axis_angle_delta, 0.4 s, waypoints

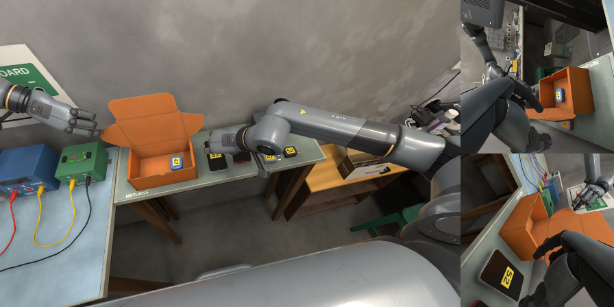R 495 -61 112, 57 -3 -82, 16 98 7, 43, tips 17 6 124, 27 87 125, 6 44 74, -13 41 67. L 579 292 203, 45 -43 -78, 69 72 0, 21, tips 17 -20 123, 26 -72 125, 6 -44 75, -13 -40 67. Base. Head -12 55. Camera 121 -14 621, 56 -11 -82, -20 -98 0

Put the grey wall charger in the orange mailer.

right position: -2.8 -14.9 -3.9; rotation: -0.09 -0.87 -0.49 5.1; gripper: 4.3; thumb: 0.0 0.0 0.0; index: 0.0 0.0 0.0; middle: 0.0 0.0 0.0; ring: 0.0 0.0 0.0
left position: 0.0 0.0 0.0; rotation: 0.96 -0.09 0.25 0.1; gripper: 2.1; thumb: 0.0 -0.1 0.0; index: 0.0 0.0 0.0; middle: 0.0 0.0 -0.1; ring: 0.0 0.0 -0.1
base: 0.0 0.0 0.0
head: 0.1 0.0
